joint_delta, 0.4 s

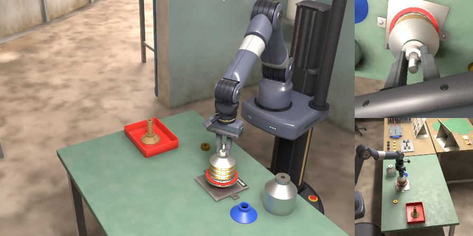R joints -16 44 69 0 67 0, 569 149 147, 0 0 -100, 27 -96 0, 22. Torso joints 471. Camera 1508 890 990, -60 -61 -52, -72 70 0

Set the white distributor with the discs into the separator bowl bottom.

R500504502500494500517
